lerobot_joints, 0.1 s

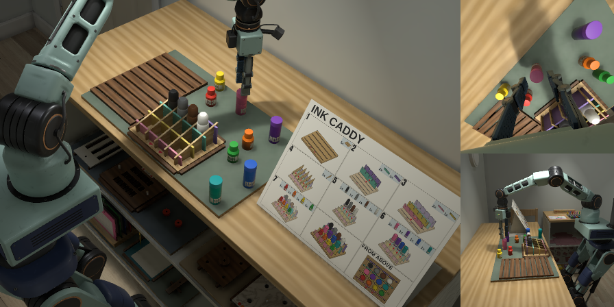R joints -27 59 -48 71 43 68 8, 644 18 924, 0 -1 -100, -50 -86 0, 45. Torso joints 370. Base. Camera -274 -828 1910, 51 48 -71, 72 -69 5
{"j1.pos": -27.1, "j2.pos": 58.7, "j3.pos": -47.8, "j4.pos": 71.2, "j5.pos": 42.7, "j6.pos": 67.9, "j7.pos": 8.3, "grip.pos": 33, "t1.pos": 370.2, "forward.pos": 0.0, "left.pos": 0.0, "turn_left.pos": 0.0}

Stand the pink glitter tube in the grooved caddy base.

{"j1.pos": -26.9, "j2.pos": 59.3, "j3.pos": -46.9, "j4.pos": 72.1, "j5.pos": 43.5, "j6.pos": 65.9, "j7.pos": 7.7, "grip.pos": 33, "t1.pos": 370.2, "forward.pos": 0.0, "left.pos": 0.0, "turn_left.pos": 0.0}
